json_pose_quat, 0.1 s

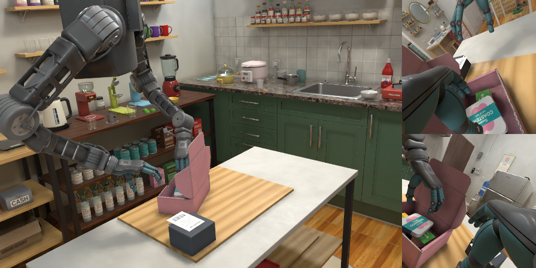R 95 -102 187, 39 18 -90, 92 1 40, 89, tips 15 -5 124, 21 99 125, 4 99 125, -13 99 122. L 209 70 140, 1 -4 -100, 2 100 -4, 63, tips 15 -8 125, 21 -86 126, 4 -86 126, -13 -89 122. Base. Camera 358 -1312 768, -4 95 -32, 100 2 -7
{"right": {"position": [0.095, -0.102, 0.187], "rotation": [0.080, 0.674, 0.705, 0.206], "gripper": 0.089, "thumb": [0.015, -0.005, 0.124], "index": [0.021, 0.099, 0.125], "middle": [0.004, 0.099, 0.125], "ring": [-0.013, 0.099, 0.122]}, "left": {"position": [0.209, 0.070, 0.140], "rotation": [0.008, 0.007, 1.000, -0.021], "gripper": 0.063, "thumb": [0.015, -0.008, 0.125], "index": [0.021, -0.086, 0.126], "middle": [0.004, -0.086, 0.126], "ring": [-0.013, -0.089, 0.122]}, "base": [0.000, 0.000, 0.000]}

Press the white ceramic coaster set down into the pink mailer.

{"right": {"position": [0.079, -0.059, 0.182], "rotation": [0.130, 0.664, 0.702, 0.222], "ring": [-0.013, 0.100, 0.121]}, "left": {"position": [0.200, 0.081, 0.182], "rotation": [0.015, -0.063, 0.996, -0.067], "gripper": 0.045, "thumb": [0.015, -0.018, 0.125], "index": [0.021, -0.075, 0.126], "middle": [0.004, -0.074, 0.126], "ring": [-0.013, -0.077, 0.122]}}
